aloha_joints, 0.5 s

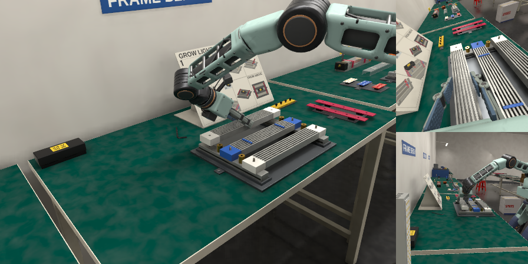R joints -27 73 -15 53 -34 78 -56, 649 13 877, 0 -78 -62, -100 -1 0, 49. Torso joints 372. Base. Camera -24 723 1302, 71 -56 -43, -63 -77 -5
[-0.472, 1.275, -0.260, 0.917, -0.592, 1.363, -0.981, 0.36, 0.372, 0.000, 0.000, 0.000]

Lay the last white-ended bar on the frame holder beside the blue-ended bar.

[-0.468, 1.316, -0.258, 0.889, -0.592, 1.357, -0.967, 0.28, 0.372, 0.000, 0.000, 0.000]
